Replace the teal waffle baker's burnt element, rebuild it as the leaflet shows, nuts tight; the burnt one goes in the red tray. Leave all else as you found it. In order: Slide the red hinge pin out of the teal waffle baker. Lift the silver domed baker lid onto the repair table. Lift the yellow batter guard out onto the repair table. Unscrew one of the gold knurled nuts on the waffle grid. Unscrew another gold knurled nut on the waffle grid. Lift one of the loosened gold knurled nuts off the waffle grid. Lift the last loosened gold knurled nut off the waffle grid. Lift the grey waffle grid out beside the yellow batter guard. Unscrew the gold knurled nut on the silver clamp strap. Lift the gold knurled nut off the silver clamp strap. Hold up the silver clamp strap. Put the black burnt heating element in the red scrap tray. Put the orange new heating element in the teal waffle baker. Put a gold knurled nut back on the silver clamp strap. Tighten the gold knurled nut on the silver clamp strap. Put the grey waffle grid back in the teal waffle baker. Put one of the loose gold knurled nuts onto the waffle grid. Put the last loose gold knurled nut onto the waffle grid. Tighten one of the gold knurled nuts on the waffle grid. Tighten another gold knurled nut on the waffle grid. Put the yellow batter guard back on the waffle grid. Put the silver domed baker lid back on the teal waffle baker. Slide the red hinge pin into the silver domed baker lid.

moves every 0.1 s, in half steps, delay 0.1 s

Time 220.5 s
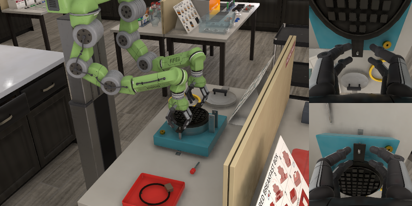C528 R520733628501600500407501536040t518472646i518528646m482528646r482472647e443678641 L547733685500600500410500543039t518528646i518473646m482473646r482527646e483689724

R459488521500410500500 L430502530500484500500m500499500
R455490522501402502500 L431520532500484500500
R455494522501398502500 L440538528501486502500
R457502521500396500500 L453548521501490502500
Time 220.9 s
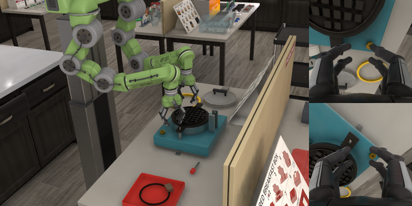C528 R512730632501600500403501476041t518471646i518528646m482529646r482471647e436675643 L534733690500600500406501534041t518528646i518471646m482472646r482528646e471691731

R459518521500396500500 L467542514501494502500
R459530521500400500500e458504505 L480526510500496500500e487504509
R462540519500414500500 L491510504
R468544516500428500500 L495502503
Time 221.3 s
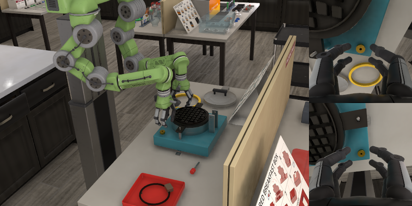C528 R502734637500600500452501412041t518471646i518528646m482529646r482471647e426674644 L526741694500600500404500528041t518528646i518471646m482471646r482528646e464693736

R477536512500450500500
R486524507500472500500 L498500501t500501500
R495510503500488500500
hold
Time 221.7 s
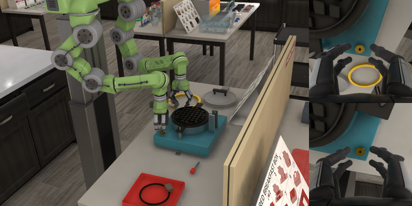C528 R498741639500600500482500402041t518471646i518528646m482529646r482471647e422676645 L526741694500600500404500528042t518529646i518471646m482471646r482528646e463693736

hold
R498500501
Rt500502500i500497500m500498500r500503500 Lt500498500i500502500m500502500r500498500
R498506501t500508500i500495500m500492500r500505500 L500506500t500492500i500508500m500508500r500492500
R498514501t500507500m500490500r500505500 L501516502t500499500i500502500m500501500r500499500
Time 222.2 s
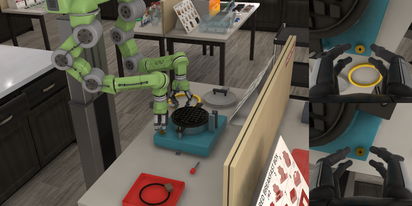C528 R498741639500600500482500402039t518472646i518527646m482528646r482472647e421676645 L526741694500600500404500528040t518528646i518472646m482472646r482528646e463693736

R498524501i500495500m500496500r500505500 L501524502500498500500t500495499i500508498m500508498r500492498
R498528501t500504500i500495500m500496500r500505500 L500528500t500497500i500503500m500503500r500497500
R498526501i500495500r500505500 L500524500i500504501
R498520501t500504499i500495499m500494499r500505499 L498518501t500497501i500503501m500502501r500498501
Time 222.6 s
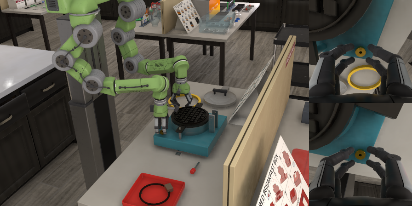C528 R498747639500600500482500402026t518480646i518521646m482521646r482478647e422677645 L526747694499600500404499527028t518522646i518478646m482479646r482521646e463695736

Rt500501500i500499500m500499500r500502500 L498510501t500499500i500502500m500502500r500498500
Lt500493498i500510497m500510497r500490497
Lt500499500i500501500m500501500r500499500
Lt500495499i500507498m500506499r500494499
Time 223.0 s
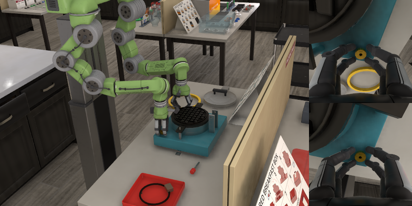C528 R498749639500600500482500402022t518481646i518519646m482519646r482481647e422678645 L526749694500600500404500527018t518518645i518484645m482484645r482516645e463695736

Rt500502500i500498500m500498500r500503500 Lt500500501i500499501m500498502r500502502
R498500501500498500500t500505500i500496500m500496500r500505500 Lt500497501i500503501m500502501r500498501
Rr500505500 L498498501500498500500t500497501m500502501r500498501
Rt500504500i500496500m500496500r500505500 Lt500496501i500503501m500504501r500496501
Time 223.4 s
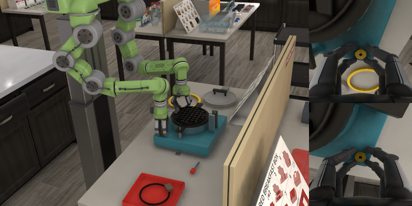C528 R498749639500600500483500401017t518484646i518517646m482517646r482484647e422678645 L526749694500600500404500527014t518516646i518485646m482484646r482516646e463695736

R497500499500502500500t500504500i500496500m500496500r500505500 L498500501500502500500t500495500i500505500m500504500r500496500
Rt500504500i500496500m500496500r500505500 Lt500495500i500505500m500505500r500495500
R500498500t500504500i500496500m500496500r500505500 Lt500494500i500505500m500505500r500494500
Rt500505500i500495500m500496500r500505500 Lt500495500i500505500m500505500r500495500
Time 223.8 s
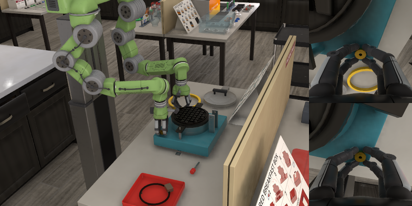C528 R498749639500600500482500402007t518489646i518513646m482512646r482490647e422678645 L526749694500600500404499528004t518510647i518490647m482489647r482511647e463695736

Rt500504500i500495500m500496500r500505500 Li500505500m500505500r500495500
Rt500505500i500495500m500496500r500505500 Lt500496498i500505497m500505497r500495497
R498498501t500499500i500495500m500501500 L498496501t500491495i500513493m500513493r500487493
R498486501t500503498i500496498m500496498r500505497 L500486500t500485492i500521488m500521488r500480488
